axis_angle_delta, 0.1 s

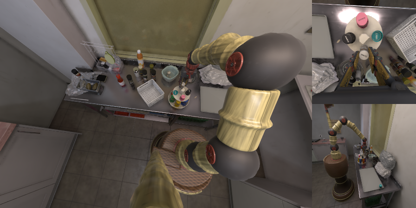R 525 122 201, 0 0 -100, -23 97 1, 31. Base. Camera 31 209 927, 34 10 -93, 27 -96 0

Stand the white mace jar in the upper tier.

position: 0.0 0.0 -0.6; gripper: 2.6
base: 0.0 0.0 0.0
